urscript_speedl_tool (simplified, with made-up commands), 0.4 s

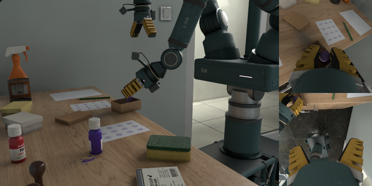R 13 14 1067, 0 100 0, -56 0 83, 87. L -46 199 884, -79 59 16, 15 -7 99, 25. Camera 268, 0 23 97, 100 2 0

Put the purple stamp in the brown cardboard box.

right: speedl(in_tool([0.000, 0.000, 0.000, 0.00, 0.00, 0.00]), a=5)
right: rq_move(1)
left: speedl(in_tool([-0.021, -0.001, 0.016, 0.00, 0.00, 0.00]), a=5)
left: rq_move(138)
